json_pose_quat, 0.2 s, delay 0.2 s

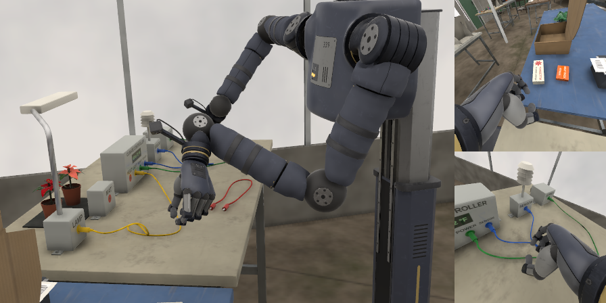R 364 -607 75, 40 3 -92, 8 -100 0, 13, tips 17 27 106, 18 67 108, 7 44 74, -10 40 66, -21 39 59. L 517 152 134, 43 5 -90, 13 -99 0, 13, tips 17 -28 106, 17 -67 108, 7 -44 74, -10 -40 66, -21 -40 59. Base. Camera 631 1190 571, -21 -94 -27, -97 23 -4
{"right": {"position": [0.364, -0.607, 0.075], "rotation": [0.008, -0.978, -0.042, -0.204], "gripper": 0.013, "thumb": [0.017, 0.027, 0.106], "index": [0.018, 0.067, 0.108], "middle": [0.007, 0.044, 0.074], "ring": [-0.010, 0.040, 0.066], "little": [-0.021, 0.039, 0.059]}, "left": {"position": [0.517, 0.152, 0.134], "rotation": [0.013, -0.973, -0.066, -0.220], "gripper": 0.013, "thumb": [0.017, -0.028, 0.106], "index": [0.017, -0.067, 0.108], "middle": [0.007, -0.044, 0.074], "ring": [-0.010, -0.040, 0.066], "little": [-0.021, -0.040, 0.059]}, "base": [0.000, 0.000, 0.000]}

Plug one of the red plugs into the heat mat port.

{"right": {"position": [0.349, -0.504, 0.074], "rotation": [0.038, -0.964, -0.182, -0.191], "index": [0.017, 0.067, 0.108]}, "left": {"gripper": 0.012, "little": [-0.022, -0.040, 0.059]}}
